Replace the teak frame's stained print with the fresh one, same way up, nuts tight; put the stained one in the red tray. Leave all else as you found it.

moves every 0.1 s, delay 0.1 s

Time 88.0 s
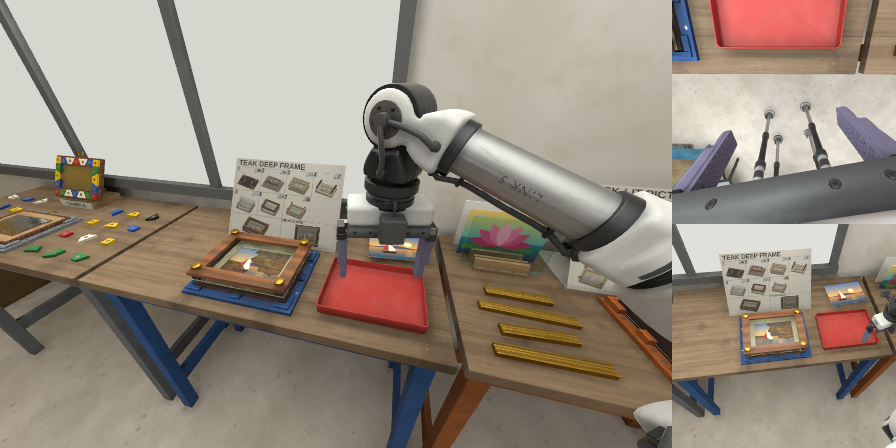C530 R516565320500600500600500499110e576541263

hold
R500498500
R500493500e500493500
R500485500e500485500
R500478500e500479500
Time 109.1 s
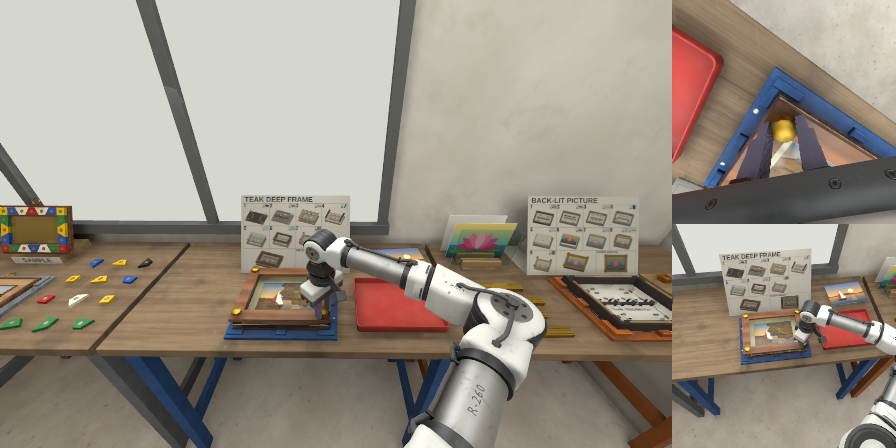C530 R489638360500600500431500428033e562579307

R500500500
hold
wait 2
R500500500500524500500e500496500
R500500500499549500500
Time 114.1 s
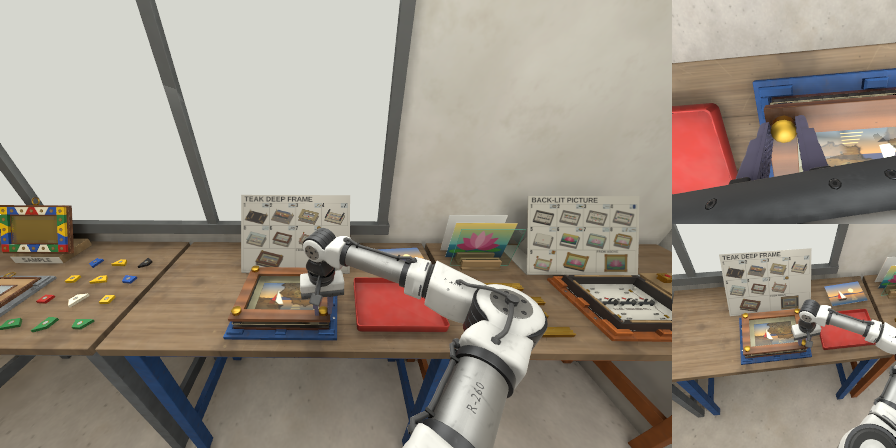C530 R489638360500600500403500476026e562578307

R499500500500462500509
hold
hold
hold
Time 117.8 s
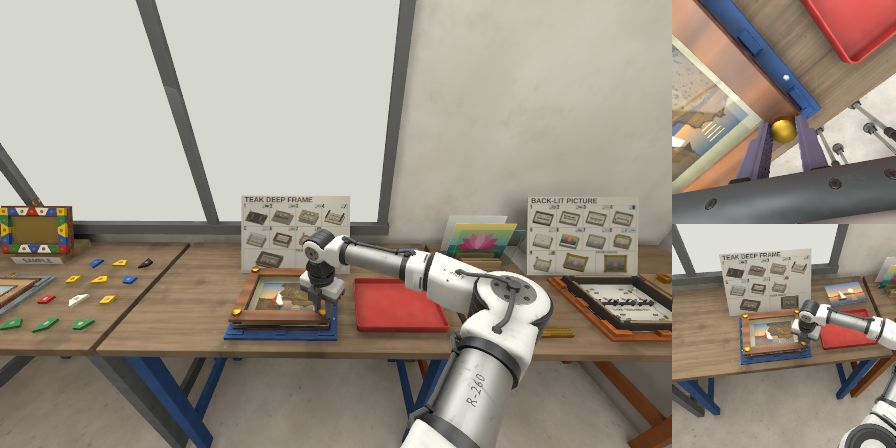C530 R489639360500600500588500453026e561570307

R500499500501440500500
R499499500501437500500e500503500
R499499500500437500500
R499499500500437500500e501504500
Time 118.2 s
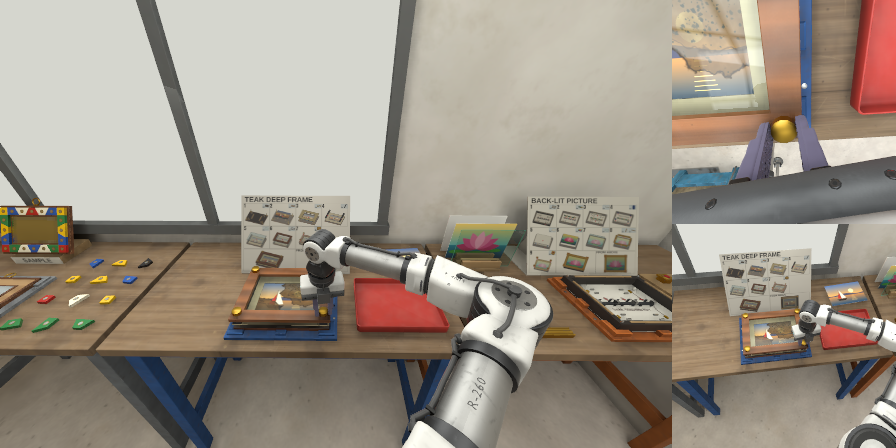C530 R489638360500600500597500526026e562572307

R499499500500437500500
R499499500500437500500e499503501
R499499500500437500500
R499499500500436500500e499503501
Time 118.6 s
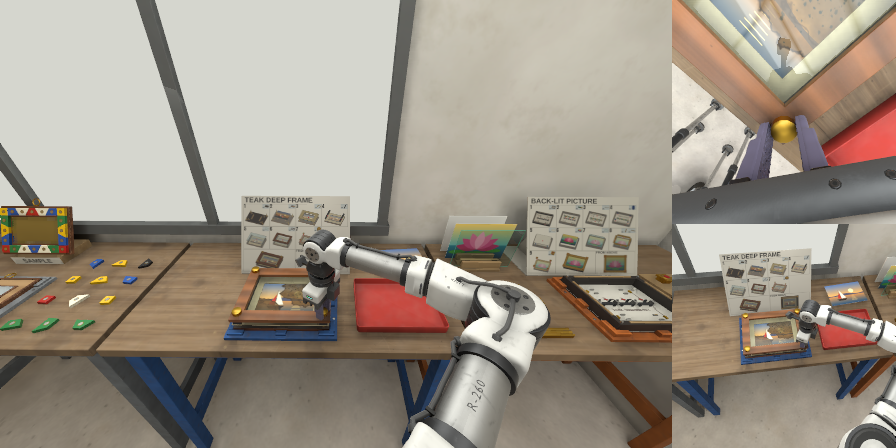C530 R489639360500600500541500591026e562575307

R499499500500436500500
R499499500500437500500e499502501
R499499500500437500500
R499499500500437500500e499502501
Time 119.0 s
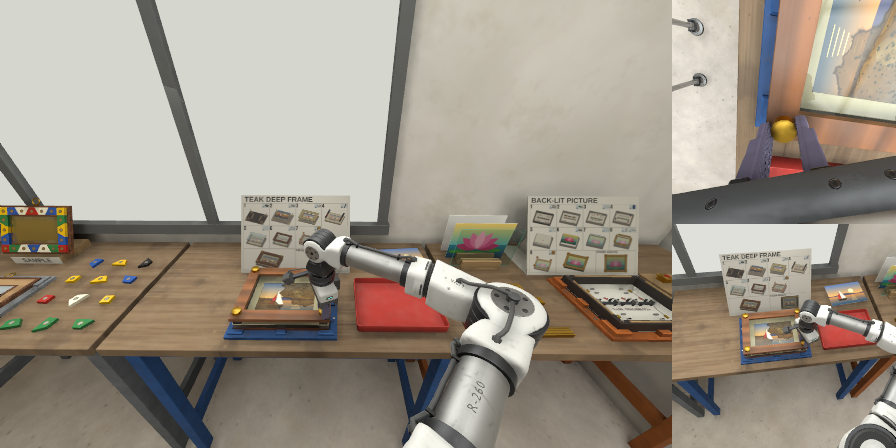C530 R489638360500600500454500589026e562576307

R499499500500437500500
R499499500500437500500e499502501
R499499500500437500500
R499499499500437500500e500500500
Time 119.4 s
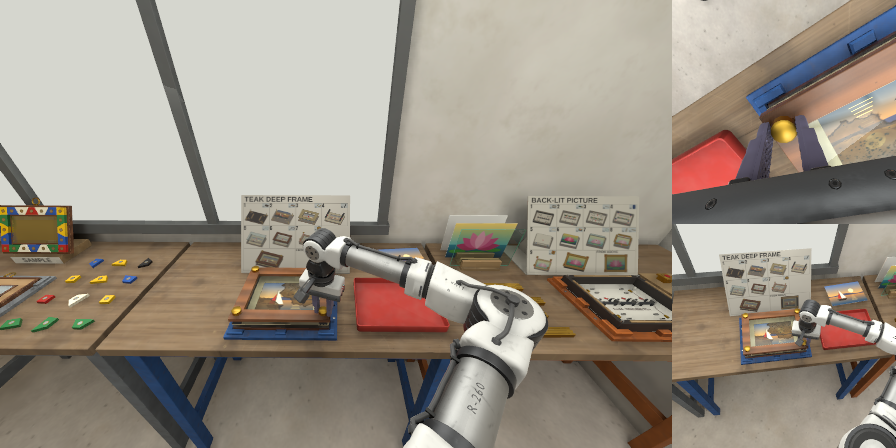C530 R489638360500600500402500520026e562577307

R499499499500437500500
R500499500500441500500e500500500
R500498500500461500500
R500495500
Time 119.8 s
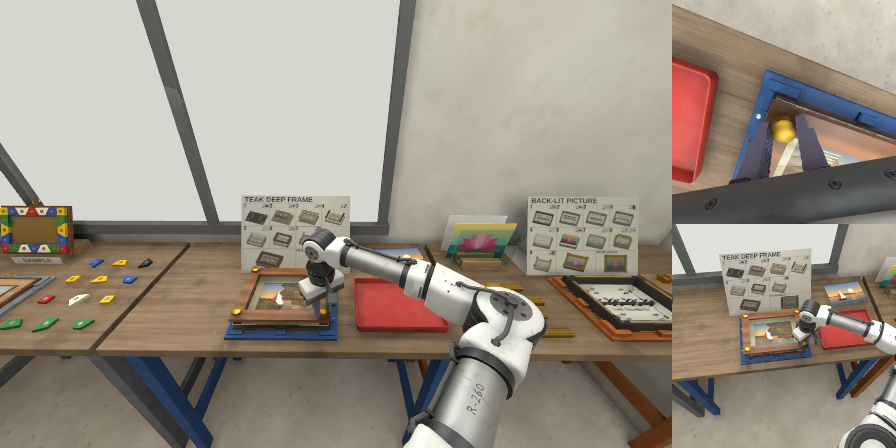C530 R489638360500600500422500438026e562578307

hold
hold
hold
hold
hold
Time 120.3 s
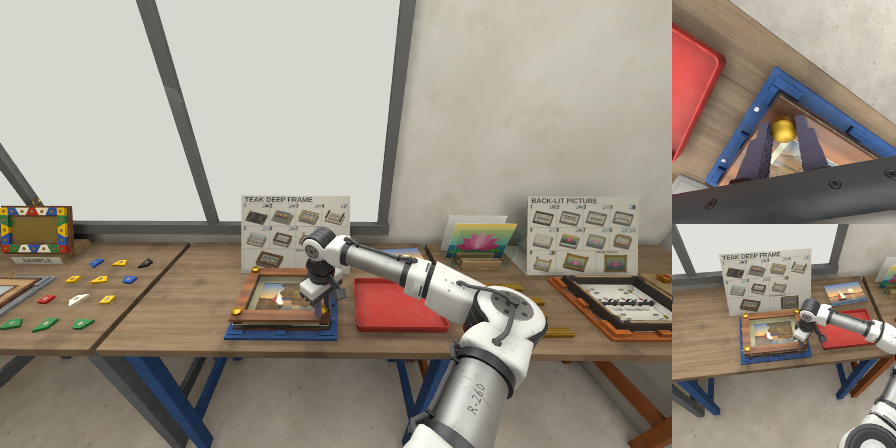C530 R489637360500600500431500428026e562578307

R500491500500521500500
R501483500500543500500e500489499
R506481500500554500500e502484496
R511486499499555500500e507488492
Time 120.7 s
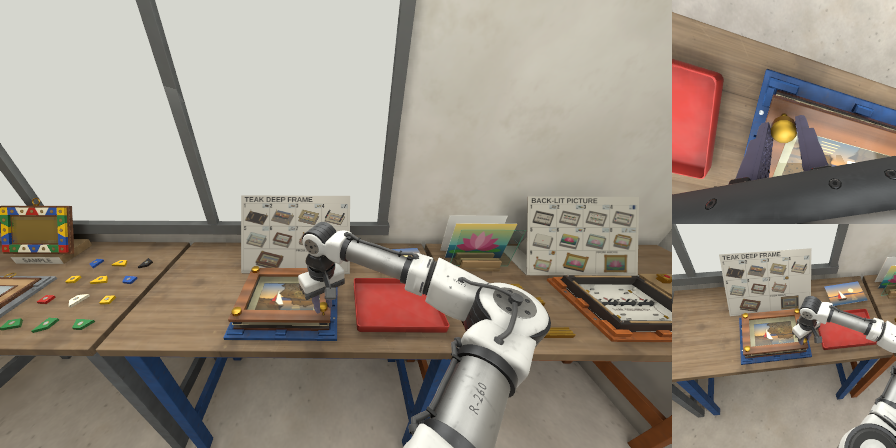C530 R489633360500600500409500459026e562576307

R518491499500555500500e509490489
R522496500500555500500e512493486
R524500500500555500500e512494485
R524502500500555500500e512495485
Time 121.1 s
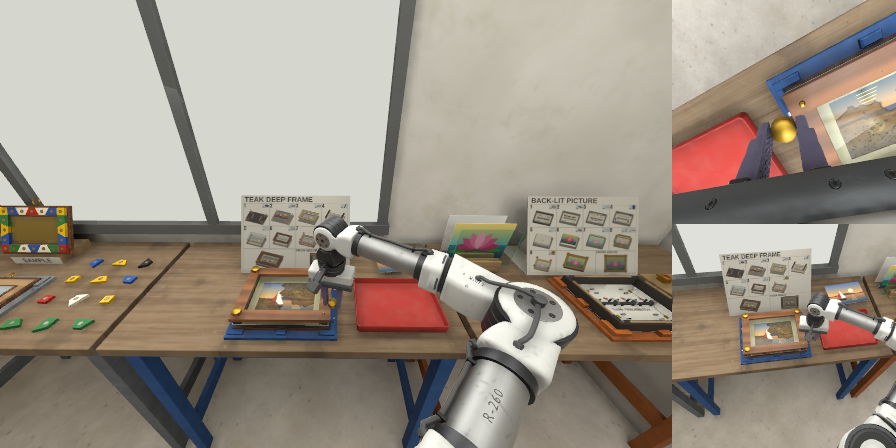C530 R497630360500600500406500535026e565572303

R521507499500555500500e510497487
R517512499500555500500e508500490
R511518499500555500500e505502494
R506522500500555500500e503504497
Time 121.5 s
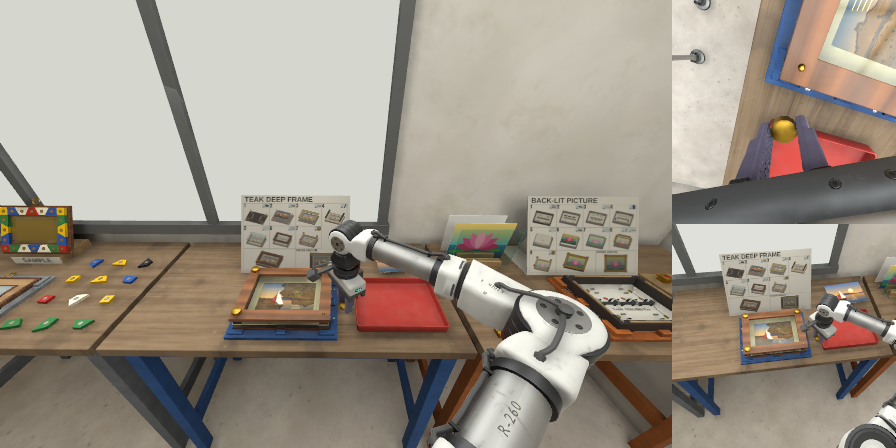C530 R505633360500600500458500591026e570570297

R503526500500555500500e501507500
R501528500500553500500e500511502
R500533500500541500500e500516503
R500536500500527500500e499516503
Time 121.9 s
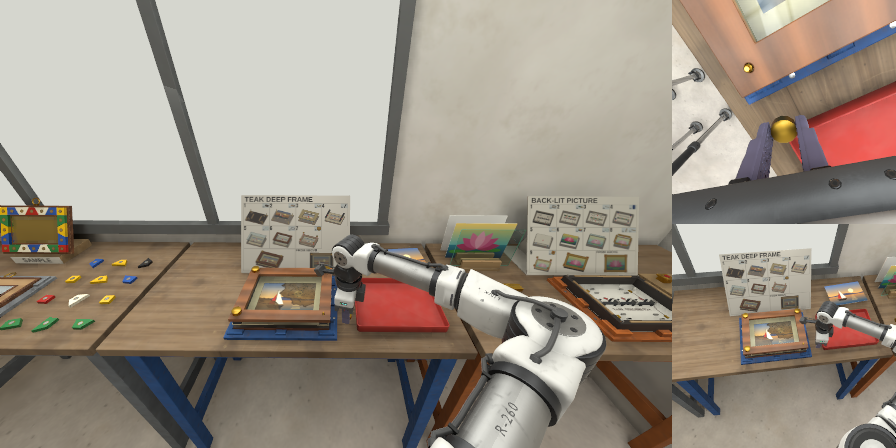C530 R506644360500600500532500595026e570573297

R500530500500513500500
R500521500500505500512
R500509500
R500503500500501500500
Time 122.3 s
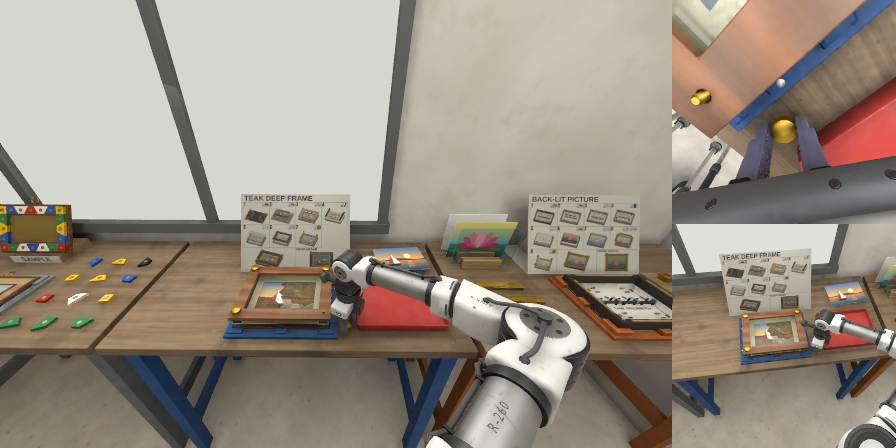C530 R506654360500600500548500588026e570578298

hold
hold
hold
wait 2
R500477500500506500500
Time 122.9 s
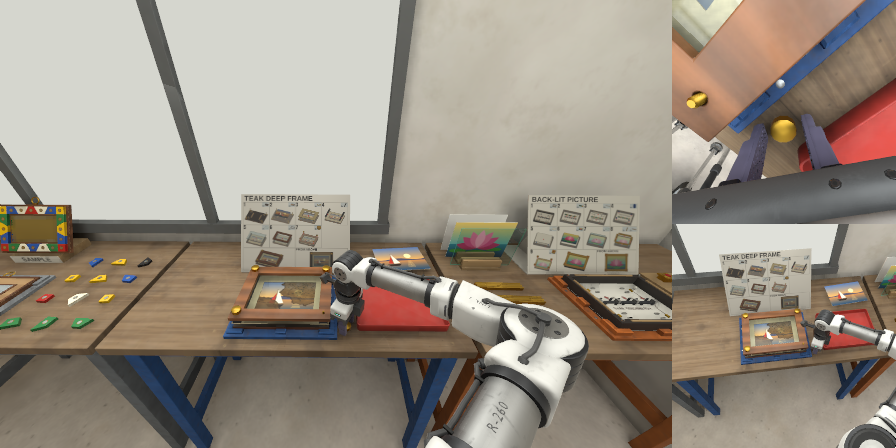C530 R506654360500600500548500588038e570578298

R500455500500516500503e502477495
R500448500500533500500e500469495
R498456502500549500500e497472498
R496467509500558500500e493477503
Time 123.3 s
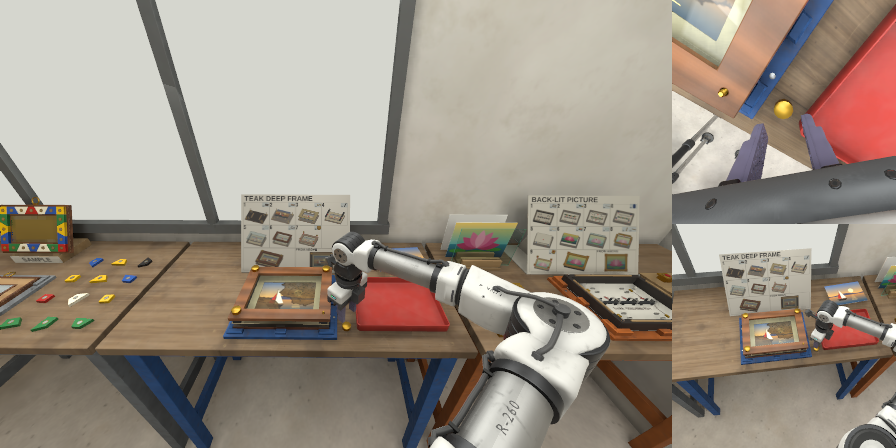C530 R506638360500600500574500567039e570571297

R493477517500560500500e488482510
R491487526500561500500e482488518
R488494532500561500500e478491522
R486499537500560501500e474496526
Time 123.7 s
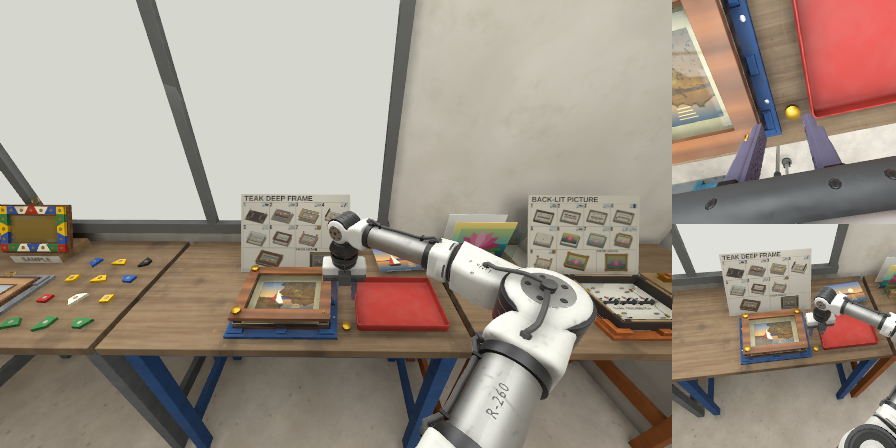C530 R503629368500600500599500488041e565563301

R486502539500560500500e472498526
R486503540501560500500e470499526
R485504541501560500500e468500525
R485504541501560500500e466503525
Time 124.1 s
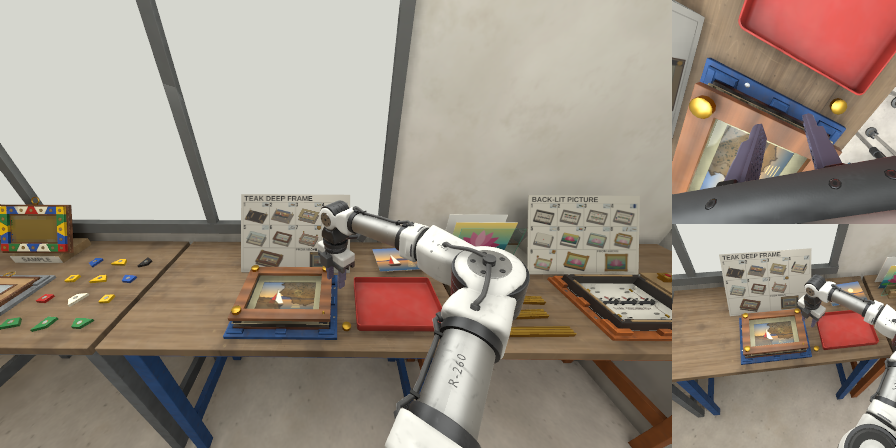C530 R497630384500600500557500418041e554562312

R485504540500561500500e463503524
R486504540501561500500e462505523
R486503538501556500500e461506521
R491502525501536500500e475507513
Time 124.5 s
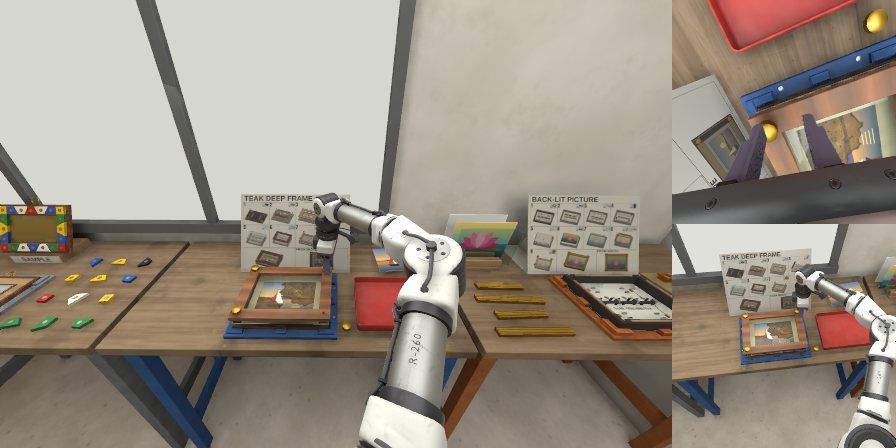C530 R490631402500600499466499406041e534564324

R497501510501515500500e491504505
R501501501
hold
R500501500500498500500
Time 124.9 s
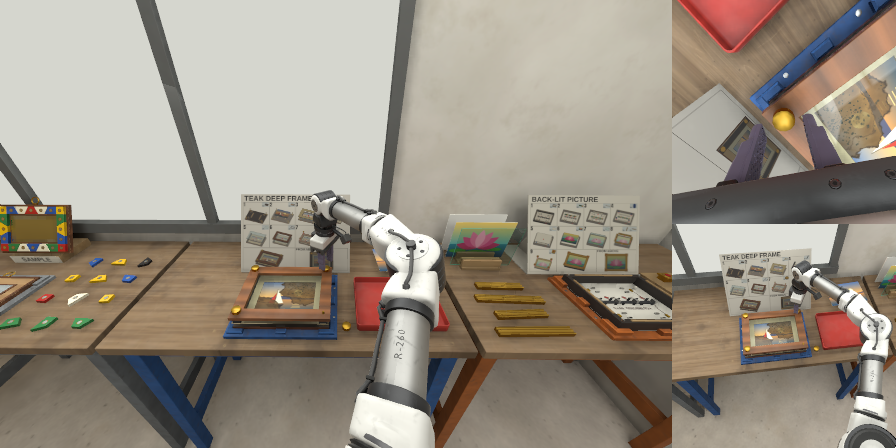C530 R489632405500600500454500411041e532565325

R500506501500494500500
R500512501500490500500
R499515500500487500500
R499514500500487499478
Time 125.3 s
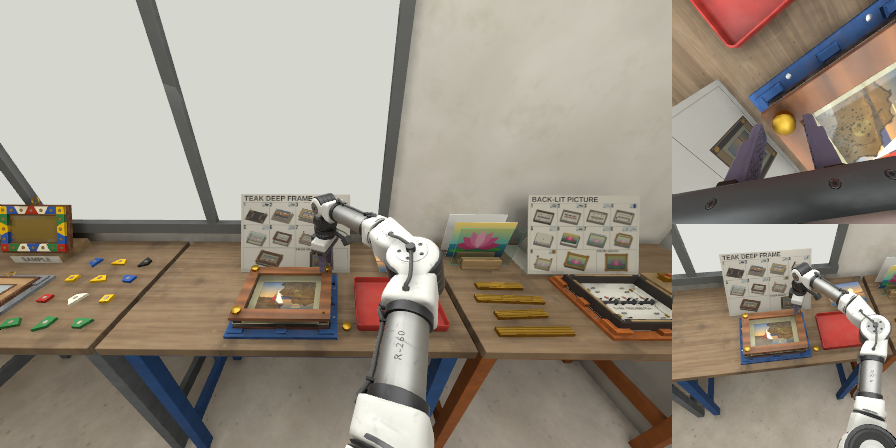C530 R489635405500600500462500407041e532567325

R500509500500492500500
R500504500500497500500
R501500500
hold
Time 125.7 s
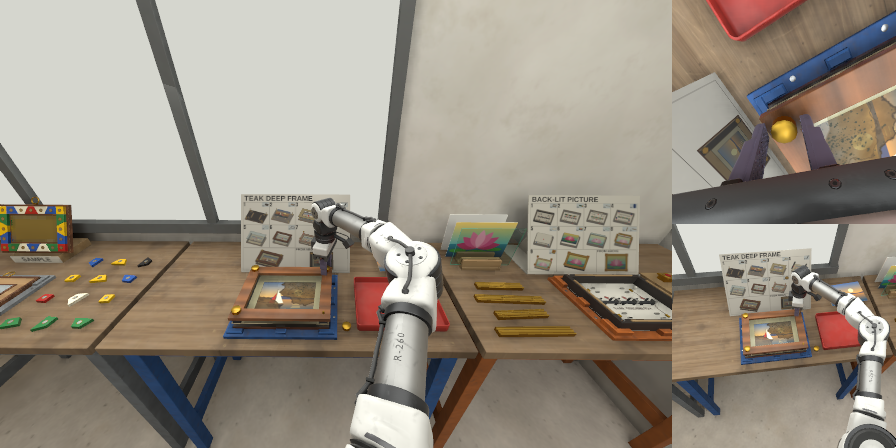C530 R489638405500600500472500404026e532569326

hold
R500499500500496500500
R500499500500477500500e500500500
R500499500500456500500
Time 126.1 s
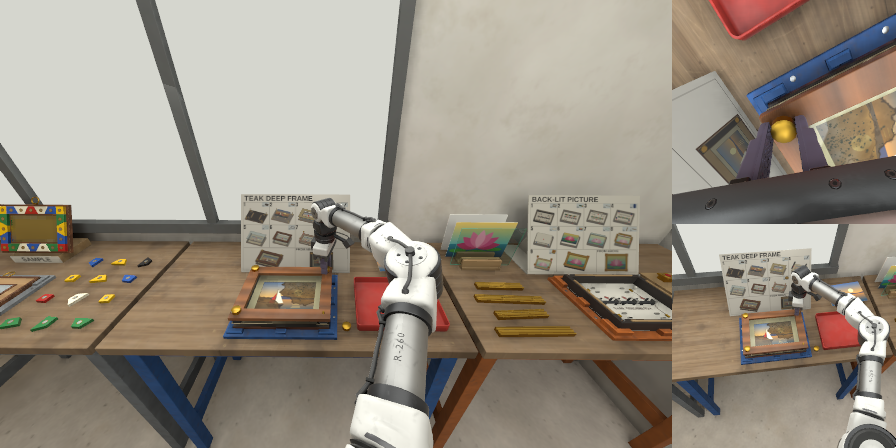C530 R489638405500600500484500401026e532569326

R500499500500444500500e500503501
R500499500500442500500
R500499501500441500500e500503500
R500499501500441500500
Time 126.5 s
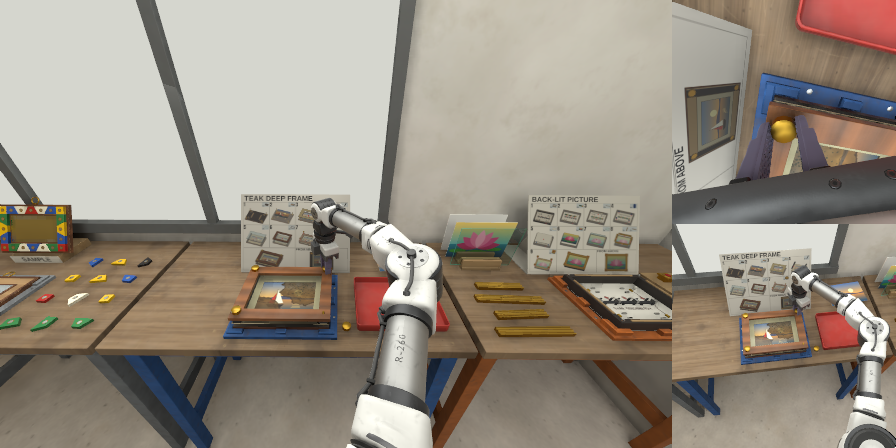C530 R489638405500600500560500420026e533571326

R500500501500441500500e500503500
R500500500500442500500
R500500500500442500500e501501499
R500500501500441500500
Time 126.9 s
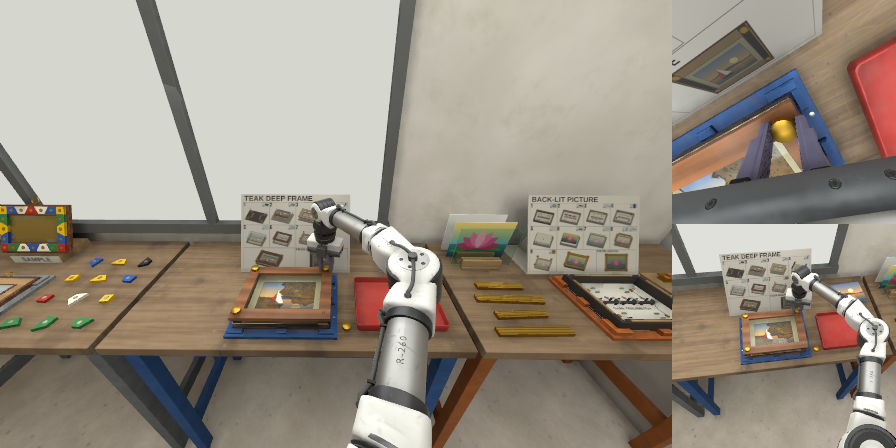C530 R489638405500600500599500490026e533572326

R500500501500441500500
R500500501500441500500e501503499
R500500501500442500500
R499500500500442500500
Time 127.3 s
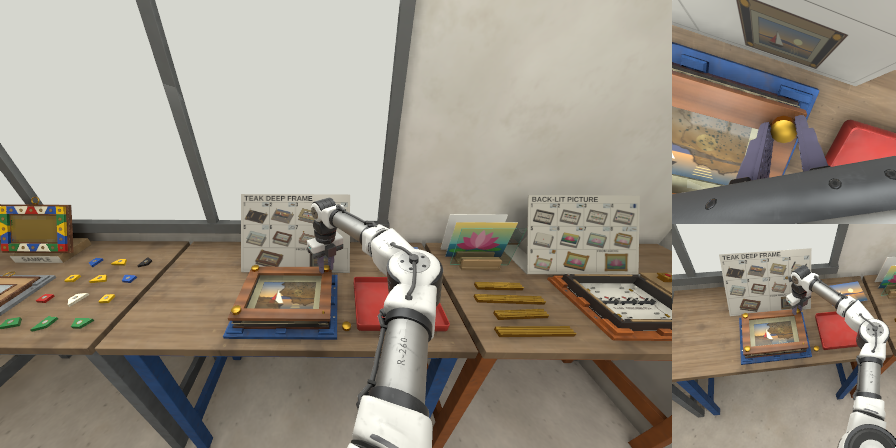C530 R489638405500600500581500559026e533574326

R499500500500441500500e501502499
R499500500500441500500
R499500500500441500500
R499500500500441500500e501503500
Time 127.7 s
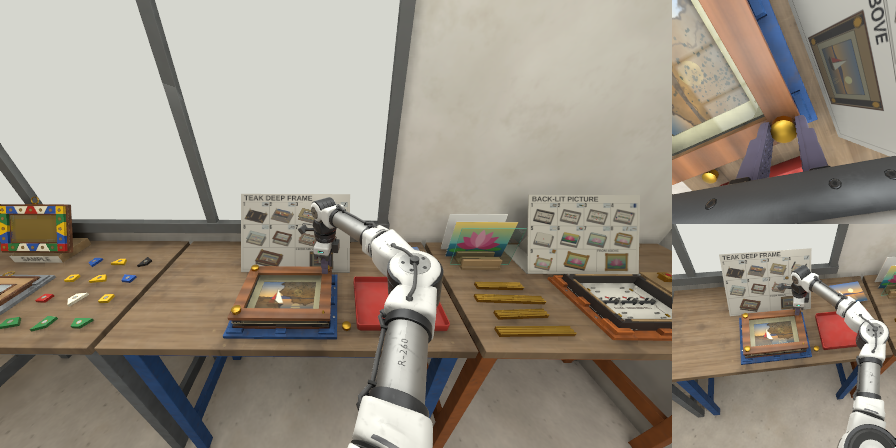C530 R489637405500600500511500599026e533575326

R499500500500441500500
R499500500500442500500e500500500
R499500500500442500500
R499500499499441500500e500500499
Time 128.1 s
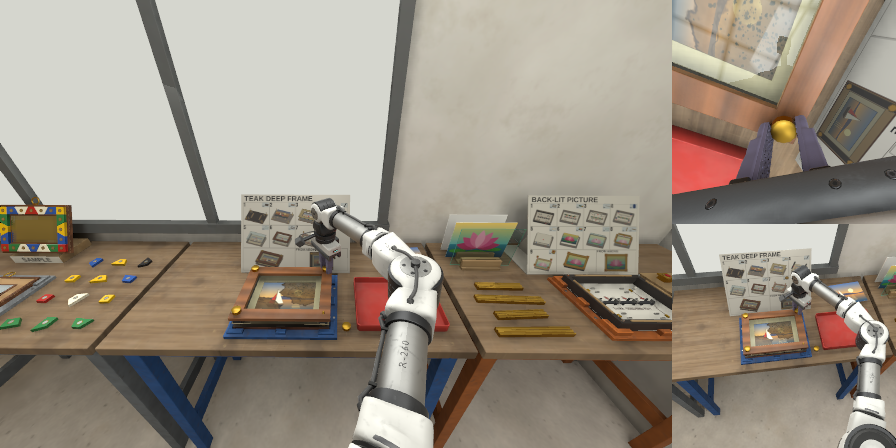C530 R489638405500600500435500576026e533576326

R499500499499441500500
R499500499499441500500
R499500499500441500500e501502500
R500500499500445500510
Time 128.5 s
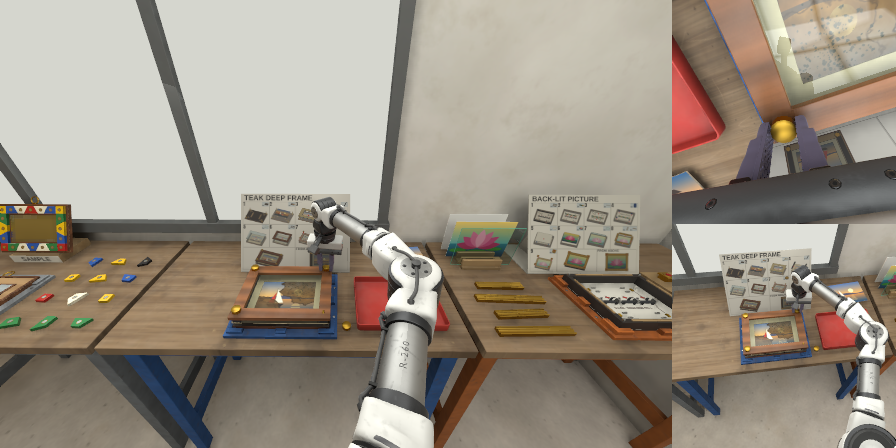C530 R489637405500600500400500502026e534577326

R500500499500465500500
hold
hold
hold
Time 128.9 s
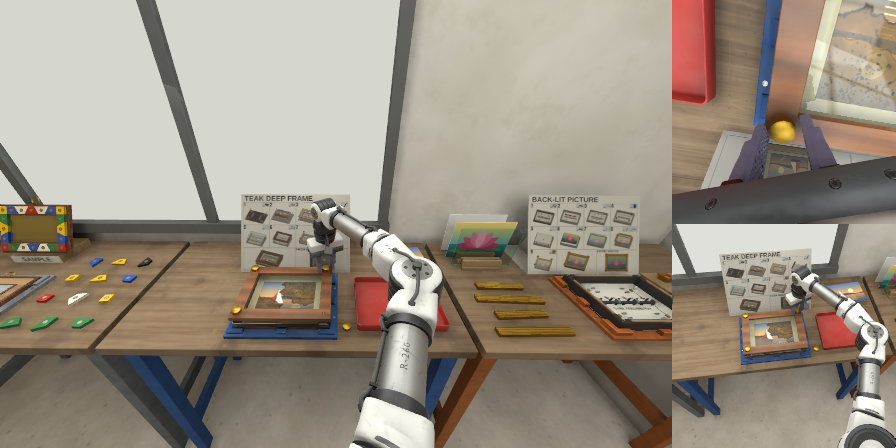C530 R489638405500600500408500462036e534578326

hold
hold
R500500500500524500500e499498501
R500500500500549500500
R500500500500562500500e499495500
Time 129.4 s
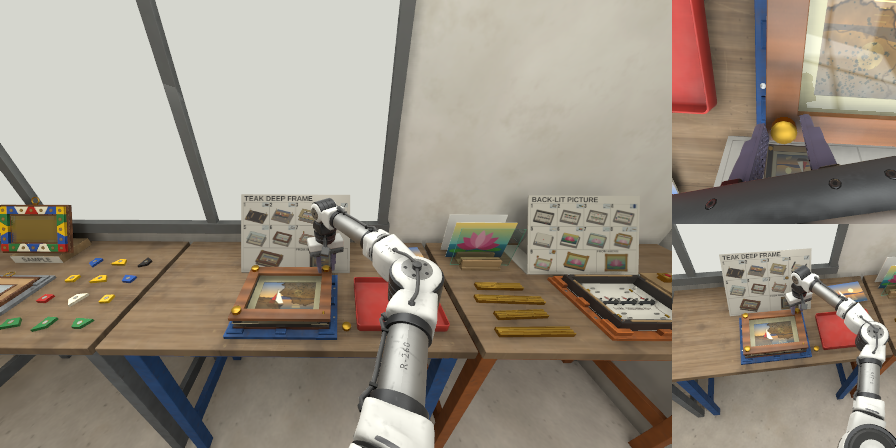C530 R489638405500600500402500483036e534578326

R500500500500563500500
R500499500500563500500
R500499500500563500500e499497500
R500500500500563500500
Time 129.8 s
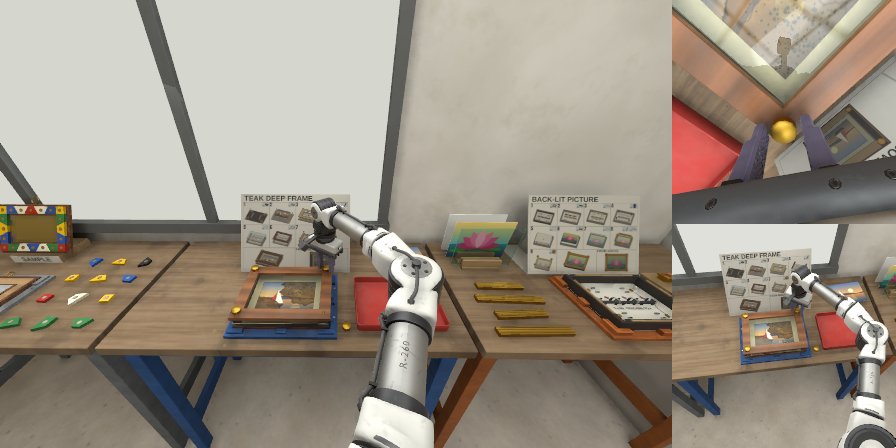C530 R489637405500600500424500566036e534577326

R500500500500563500500e499495500
R500500500500563500500
R500500500500564500500e499495500
R499501500500564501500
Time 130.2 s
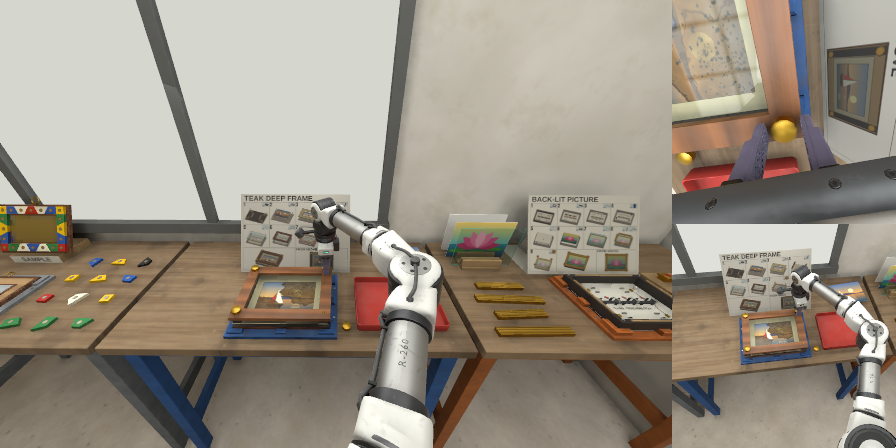C530 R489637405500600500504500600036e533575326

R500500500500563500500
R500500500500563500500e499496500
R500500500500563500500
R500500500500563500500e499496500
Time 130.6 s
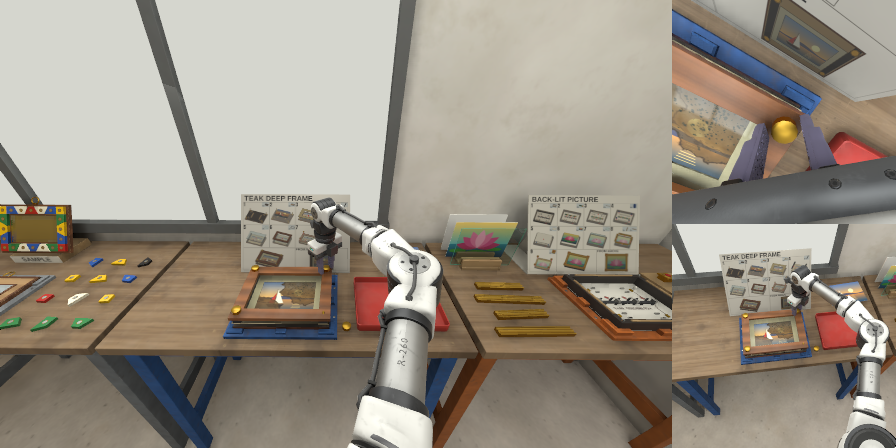C530 R489638405500600500587500550036e533574326

R500500500500563500500
R500499500500564500500e499495500
R500500500500564500500
R500500500500563500500e499494499
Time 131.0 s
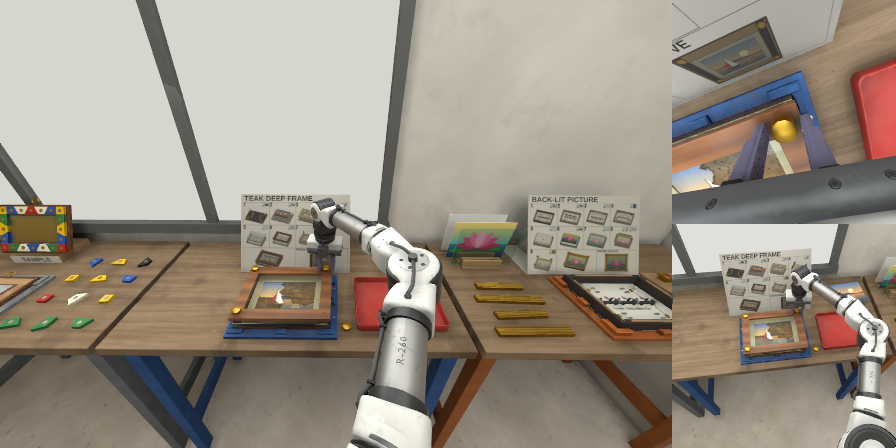C530 R489638405500600500596500473036e533573326

R500501500500563500500
R500499500501563500500e500493499
R500499500501559500485
R500499500500538500500
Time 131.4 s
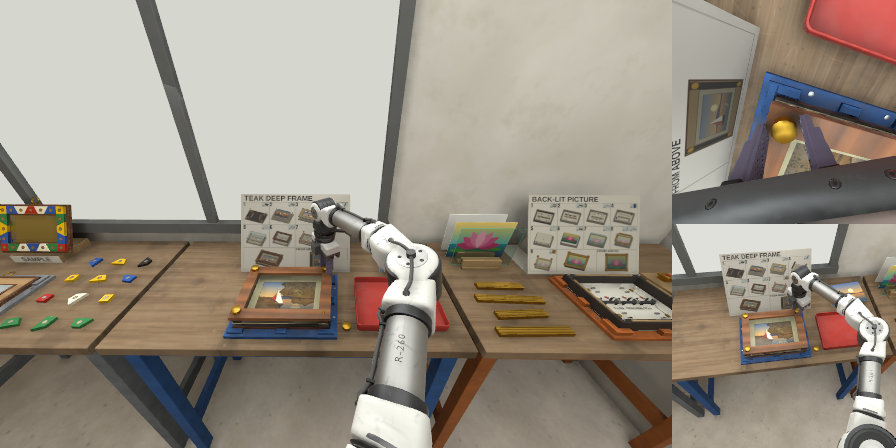C530 R489638405500600500540500408036e532571326

R500501500500516501500
hold
R500501500500500500500
hold
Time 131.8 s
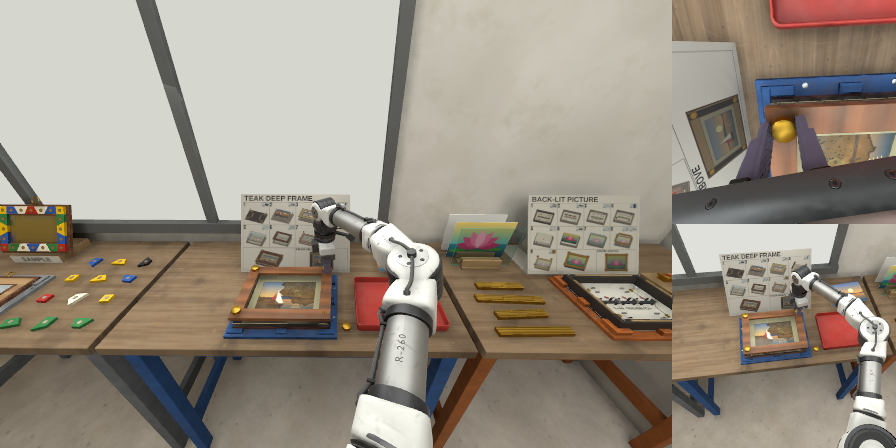C530 R489637405500600500517500401026e533570326

R500501500500495500500
R500501500500475500500e500499500
R500501500500452500500
R500501500500439500500e501504500
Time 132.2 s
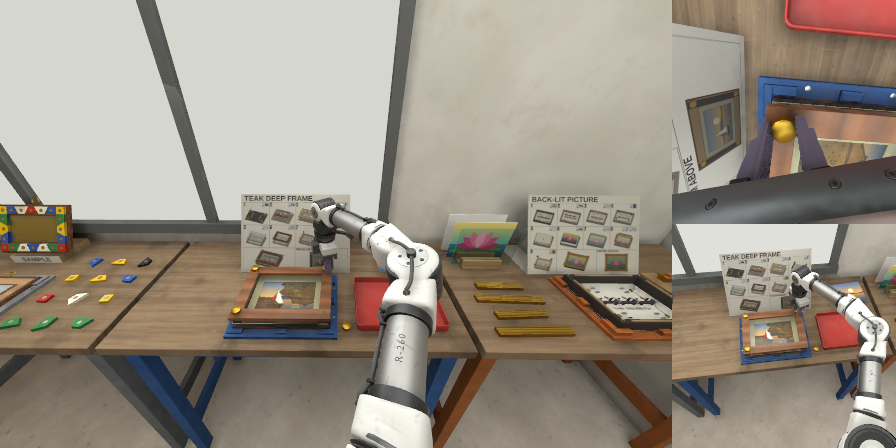C530 R489638405500600500539500408026e532570326

R500501500500437500500
R500501500500437500500e501504500
R500501500500436500500
R500501500500436500500e500503501
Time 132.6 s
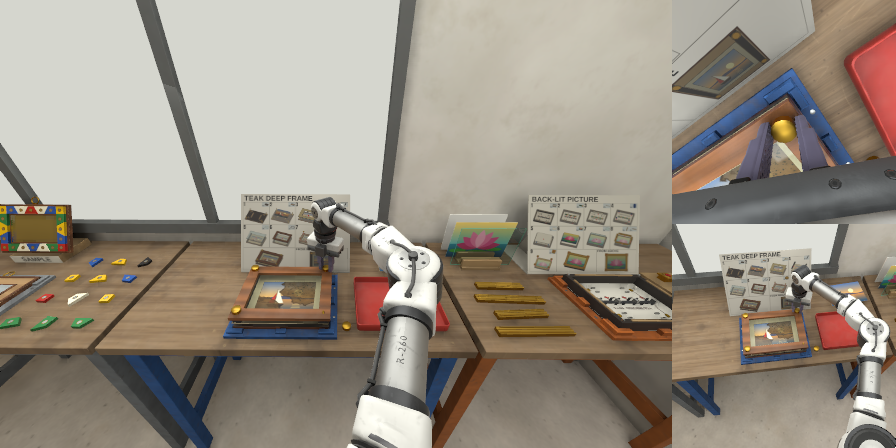C530 R489637405500600500596500472026e533572326

R500501500500437500500
R500501500500437500500e500504501
R500501500500437500500
R500501500500437500500e500501500
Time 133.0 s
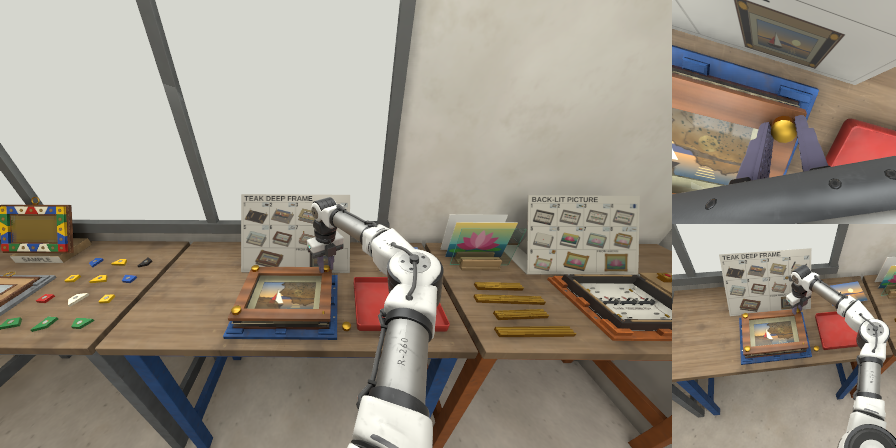C530 R489637405500600500582500558026e533574326

R500501500500436500500
R500501500500436500500
R500501500500437500500e501502499
R500501500500437500500
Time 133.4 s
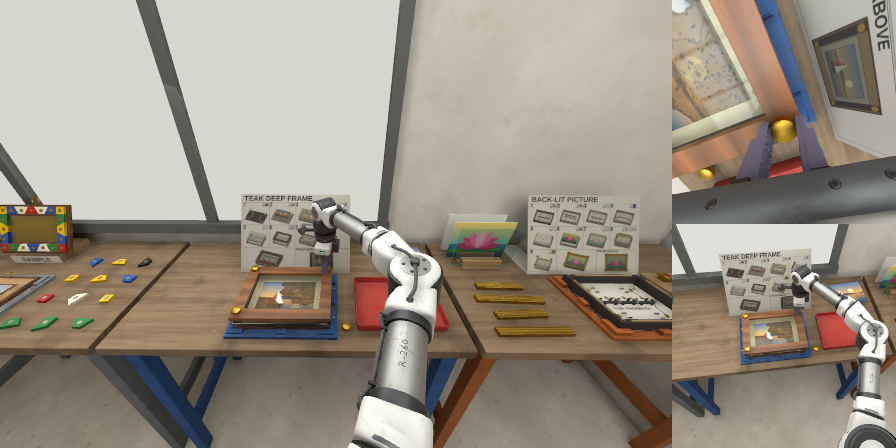C530 R489637405500600500495500600026e533575326

R500501500500436500500
R500501500500436500500e501502499
R500501500500437500500
R500501500500437500500
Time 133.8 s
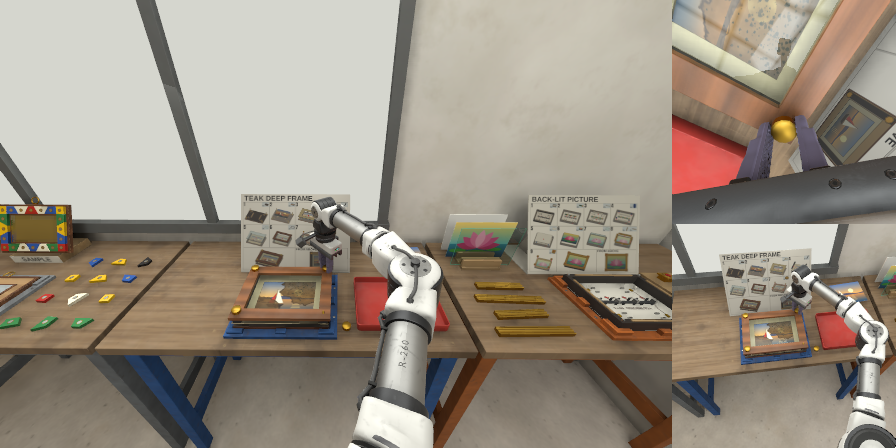C530 R489637405500600500418500558026e533576326

R500501500500437500500e501501499
R500501500500436500500
R500501500500441500510
R500501500500462500509
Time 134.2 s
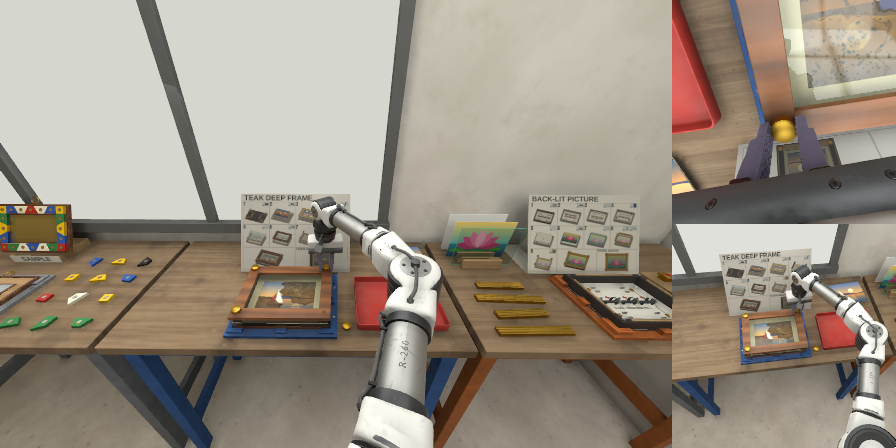C530 R489637405500600500401500483026e533576326

hold
hold
hold
hold
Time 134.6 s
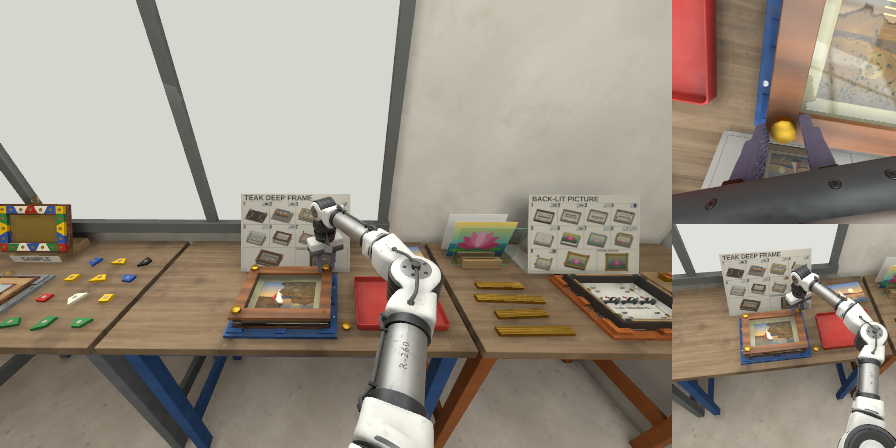C530 R489637405500600500408500462035e533578326

R500499500
hold
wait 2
R500500500500524500500e500497500
R500500500500549500500
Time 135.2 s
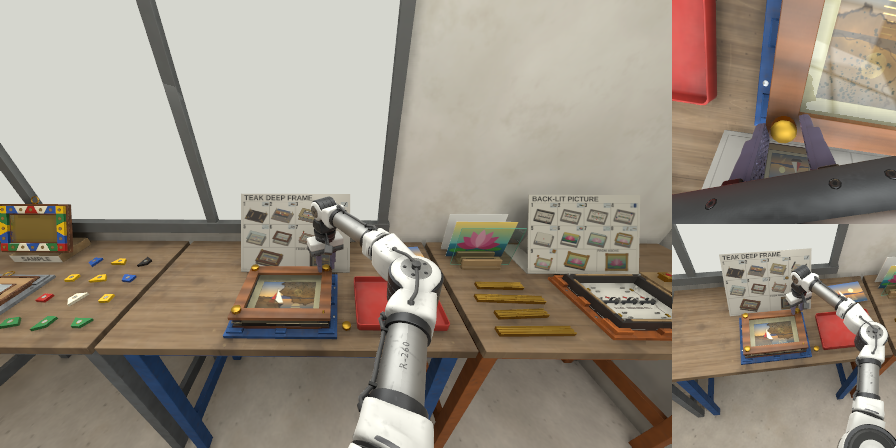C530 R489637405500600500407500464035e533578326

R500500500500562500500e500494499
R500501500500563500500
R500500500501563500500
R500500500500563500500e500499500
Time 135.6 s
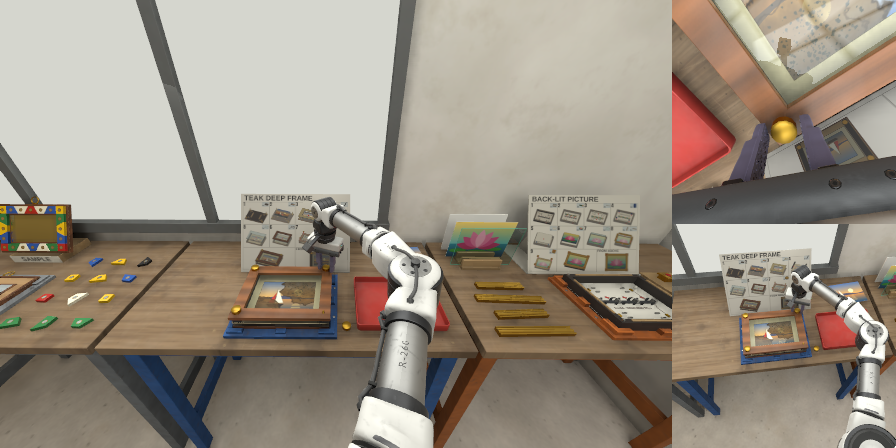C530 R489637405500600500412500547035e533576326

R500500500500563500500
R500499500500563500500e499494500
R500500500500563500500
R501500500500564500500e499497501
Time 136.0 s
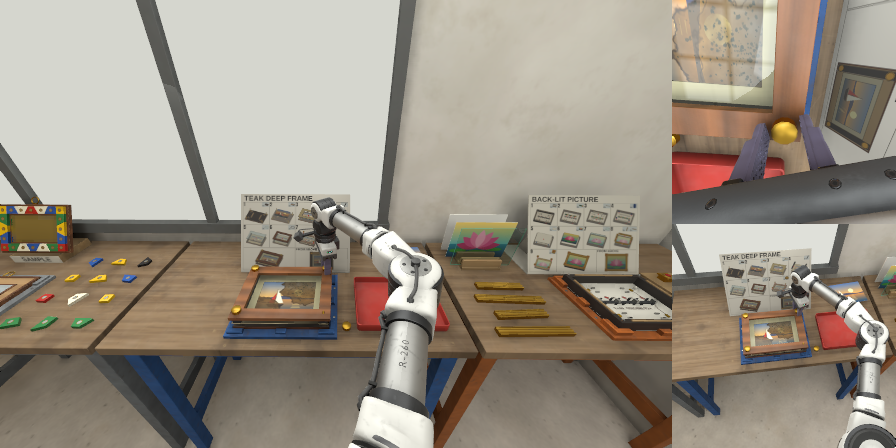C530 R489637405500600500493500600035e534575326

R500501500500564500500
R500500500500563500500e499495500
R499500500500563500500
R500499500500563500500e499496500
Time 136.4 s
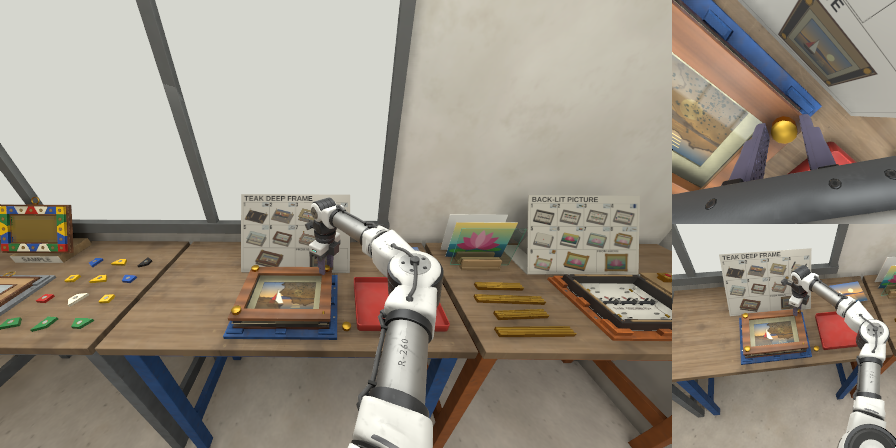C530 R489638405500600500566500576035e533575326

R500500500500563500500e500497499
R500500500500563500500e500493498
R500500500500563500500
R500500500500563500500
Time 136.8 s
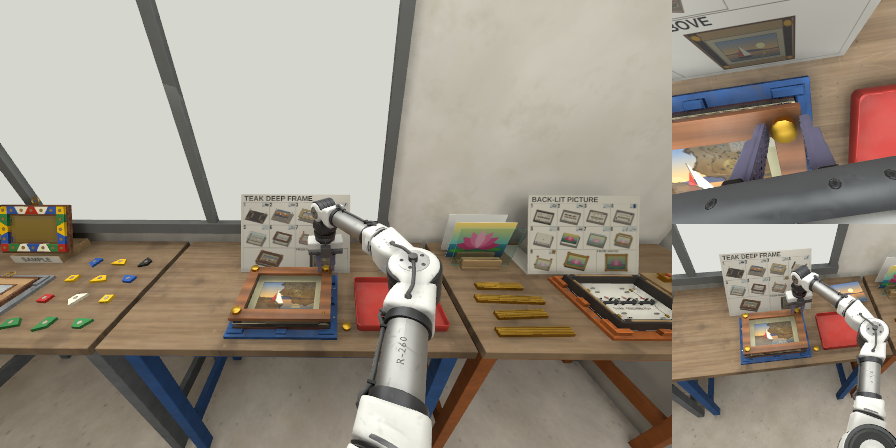C530 R489638405500600500600500496035e533573326

R500500500500564501500e500496500
R500500500501564500500
R500499500501563500500e499492500
R499500500500559500486
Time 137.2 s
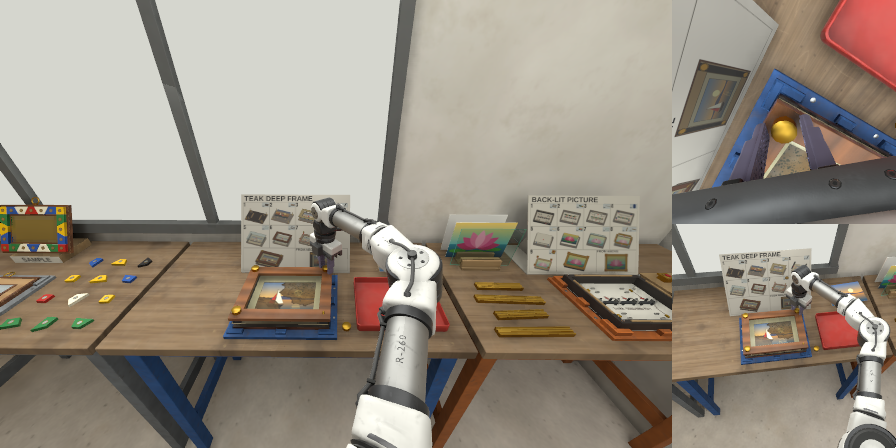C530 R489638405500600500559500419035e533571326

R500500500500539500500
hold
hold
hold
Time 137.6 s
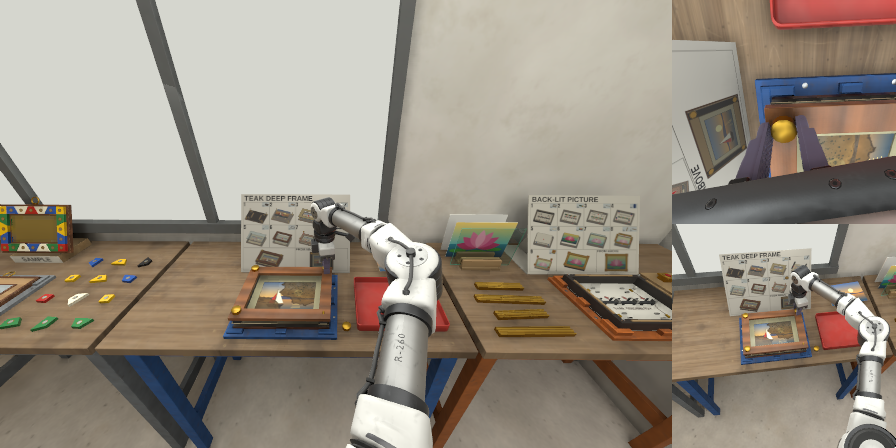C530 R489638405500600500518500402026e532570326

hold
R500500500500496500500
R500500500500475500500
R500500500500452500500e501502500
R500500500500440500500
